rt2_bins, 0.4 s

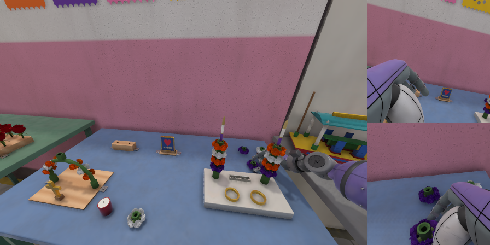R 628 -374 21, 26 66 -71, 94 -34 2, 30, tips 15 15 124, 15 77 126, 7 44 74, -10 41 66. L 313 367 360, 17 -76 -62, -98 -4 -21, 42, tips 15 -8 124, 15 -86 125, 7 -44 74, -10 -41 66. Base. Head -6 26. Camera 212 -10 448, 90 -9 -43, -10 -99 0

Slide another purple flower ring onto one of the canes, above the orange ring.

0 128 128 132 128 128 128 220 128 131 128 128 125 128 128 128 125 128 128 126 128 128 128 128 128 128 143 128 128 128 128 128 128 128 128 128 128 128 128 128 128 128 128 128
